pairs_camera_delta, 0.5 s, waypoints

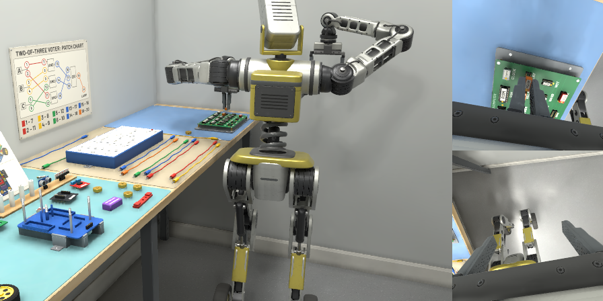R 416 -328 1950, -1 95 30, 98 7 -18, 110. L 2 -209 2228, -2 95 30, 95 11 -29, 9. Base. Camera 536, 2 -95 -30

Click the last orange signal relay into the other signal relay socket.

R: position x=+0 y=+0 z=+0 rotation rx=+0.1 ry=-0.1 rz=+0.5 | L: position x=-1 y=+15 z=+3 rotation rx=+0.0 ry=-0.8 rz=-0.4 grip=-9 | base forward=+0 left=+0 turn_left=+0.0
